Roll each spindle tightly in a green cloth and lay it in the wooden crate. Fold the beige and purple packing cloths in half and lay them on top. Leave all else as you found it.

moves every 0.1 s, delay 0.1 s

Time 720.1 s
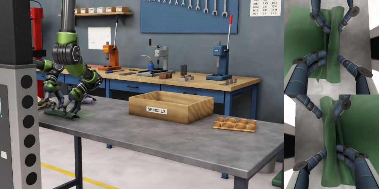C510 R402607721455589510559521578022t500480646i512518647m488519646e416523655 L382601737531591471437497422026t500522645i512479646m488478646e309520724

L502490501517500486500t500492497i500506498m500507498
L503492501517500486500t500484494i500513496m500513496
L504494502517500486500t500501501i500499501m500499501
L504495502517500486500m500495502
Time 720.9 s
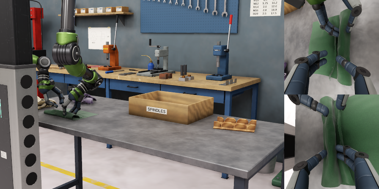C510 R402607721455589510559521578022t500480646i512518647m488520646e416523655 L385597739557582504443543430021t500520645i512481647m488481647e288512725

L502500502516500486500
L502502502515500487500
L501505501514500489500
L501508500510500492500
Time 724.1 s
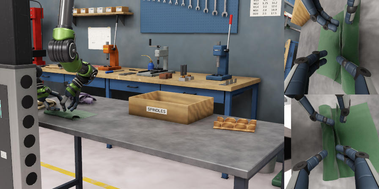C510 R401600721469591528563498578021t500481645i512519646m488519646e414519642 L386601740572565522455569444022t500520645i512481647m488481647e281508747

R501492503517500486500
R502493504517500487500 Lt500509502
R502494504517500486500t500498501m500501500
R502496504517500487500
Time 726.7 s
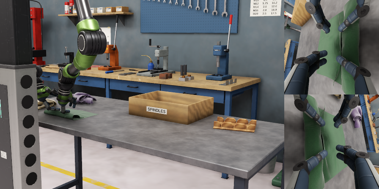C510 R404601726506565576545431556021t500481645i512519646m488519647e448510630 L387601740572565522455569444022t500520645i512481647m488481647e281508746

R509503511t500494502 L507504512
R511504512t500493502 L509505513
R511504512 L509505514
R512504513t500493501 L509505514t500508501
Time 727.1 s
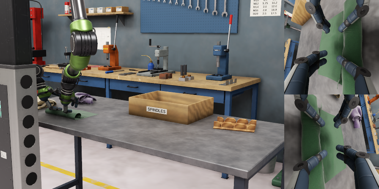C510 R406601729505565576545431557022t500480646i512519646m488519647e440511628 L389601743572565522455569443023t500521646i512481647m488481647e282509739

R512504513 L509505514
R511504512 L509505514t500507501
R511504512 L509505514
R511504512 L509505513t500504501
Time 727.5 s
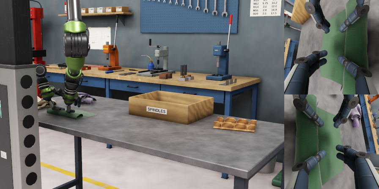C510 R410602734505565576545431557024t500478646i512519646m488519647e432512627 L392602747572566522455569443026t500524646i512481647m488481647e286511731

R510504511 L509504512
R508503509t500497500 L507503510t500501500
R506503506t500499500 L506502507t500499500
hold
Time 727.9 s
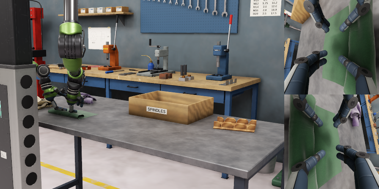C510 R412602737505566575545431557027t500475646i512519646m488519647e426514629 L395603751572566522455569443028t500526647i512481647m488481647e290513727

Rt500501500 Lt500497499
Rt500501500 Lt500497499
Rt500502500 Lt500497499
Lt500497499
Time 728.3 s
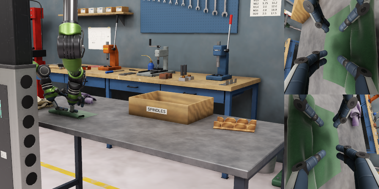C510 R413603738505566575545431557025t500477646i512519646m488519647e425514630 L395603752572566523455569443025t500523646i512481647m488481647e291514727

R501501500 L500499500
R501496500t500501499 L500495500500499500500
R500490500501499499500 L500489500500498500500t500499500
R499484498 L499484498
R496481495 L496481496
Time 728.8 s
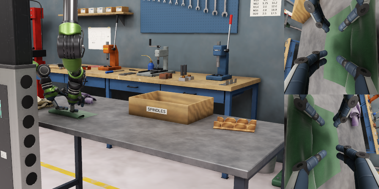C510 R413602738506565575544431557023t500479645i512519646m488519647e425514629 L395602752572566523455569443022t500520645i512481647m488481647e290513727

R492485490 L492485491t500501500
R489491486 L489490486
R487498485 L487498483
R488504484 L487503484
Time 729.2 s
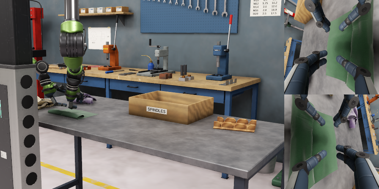C510 R411596735505565576544430557023t500479645i512519646m488519647e429512626 L393597749572566524456569443022t500521645i512481647m488481647e285511729

R491509489 L490510489
R495513493 L495514494
R498514497 L498514497
R499511499 L500511499
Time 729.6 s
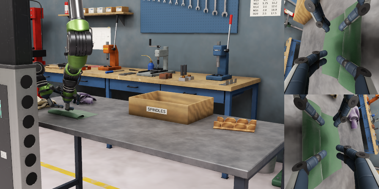C510 R408599731505565576544430557023t500479645i512519646m488519647e436511626 L390599745572566524456569443023t500521645i512481647m488481647e282509736

R501507502 L501507501
R503504505 L504504504
R506503509t500499501 L506503508t500501501
R509503512t500498501 L509503512
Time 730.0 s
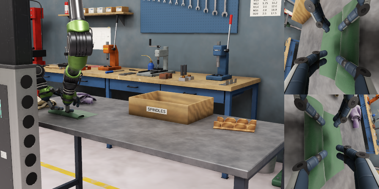C510 R408601731505565576544430557021t500481644i512519646m488519647e435511627 L390601745572565524456569443021t500519644i512481647m488481647e283510736

R511504514t500497502 L510503515t500503502
R512504515t500496502 L511503516
R512503515500500500500 L511503515t500504501
R513503515t500495501 L512503515
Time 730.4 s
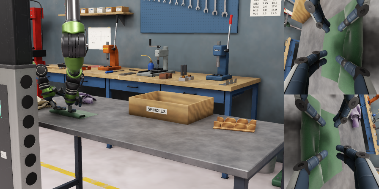C510 R411602735505565576544430557020t500482645i512519646m488519647e429513628 L393602749572566524456569443021t500519646i512481647m488481647e287512730

R513503515 L512503516
R512503515t500496500 L511503516
R510503512t500497500 L509503513t500503500
R508503509 L507502510
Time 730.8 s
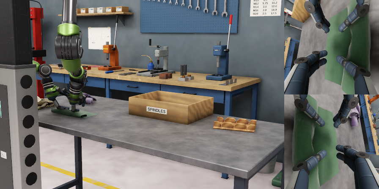C510 R415602740505565576544431557023t500479646i512519646m488519647e422515631 L397602754571566524456569442022t500521646i512481647m488481647e293514726

R506502506 L504502506
R503502503
Rt500499500 L501501501501500499500t500501500
hold
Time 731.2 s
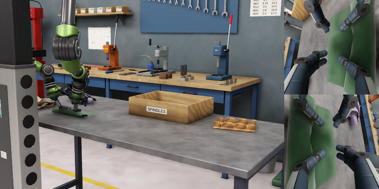C510 R417602743505566575544431557025t500478646i512519646m488519647e420516634 L399603756571566524456569442024t500522646i512481647m488481647e295515725

Rt500501500 Lt500501500
Lt500499500
hold
hold
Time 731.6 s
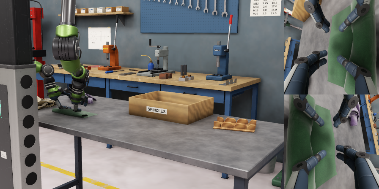C510 R417603743505566575544431558023t500479646i512519646m488519647e420516634 L399603756572566524456569443024t500522646i512481647m488481647e295515725

hold
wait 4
Rt500500499
hold
hold
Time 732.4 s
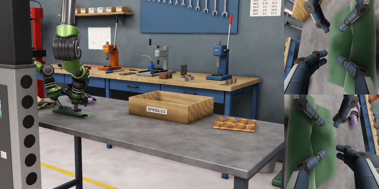C510 R417603743505566575544431557023t500479646i512519646m488519647e420516634 L399603756572566524456569443022t500520646i512481647m488481647e295515725

Rt500499500
hold
hold
Rt500498501
hold
Lt500501500
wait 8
Rt500500499
Rt500500499
hold
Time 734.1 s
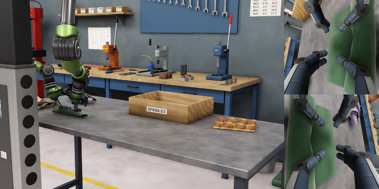C510 R417603743505566575544431557023t500480645i512519646m488519647e420516634 L399603756572566524456569443022t500521646i512481647m488481647e295515725

Rt500499500
Rt500499501
hold
hold
hold
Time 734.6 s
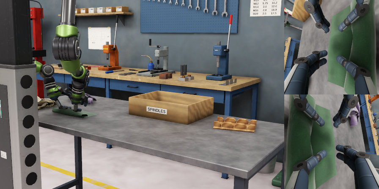C510 R417603743505566575544431557022t500480645i512519646m488519647e420516634 L399603756572566524456569443023t500521646i512481647m488481647e295515725

hold
hold
Rt500499500
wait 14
Lt500500499
hold
R500498500t500498500 L500498501
R500493499 L500493501t500501500
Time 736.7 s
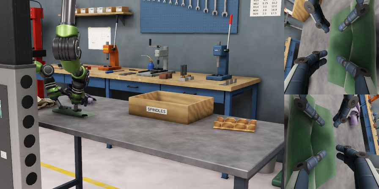C510 R417603743505566575544431557023t500480646i512519646m488519647e420516634 L399603756572566524456569443022t500520645i512481647m488481647e295515725

R499487498 L499486499t500501501
R497482496t500501500 L497481496
R493483491 L493483491
R489487485 L488488485
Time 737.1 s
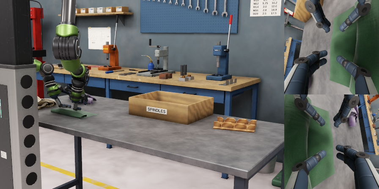C510 R416599742505565576544430557024t500478646i512519646m488519647e421515632 L399599756572565524456569443023t500521645i512481647m488481647e294515724

R486495481 L485495481
R485501480 L484501480
R487507484 L488507484
R492512490 L492513490
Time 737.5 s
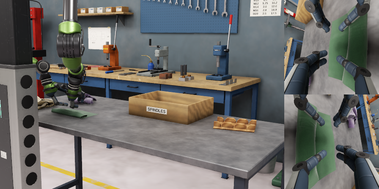C510 R412597737505565576544430557023t500479646i512519646m488519647e426512627 L395596751572565524456570443023t500521646i512481647m488481647e287512728

R496514495 L497514495
R499513499 L499512498
R501509501 L501508501
R503505504 L502506504
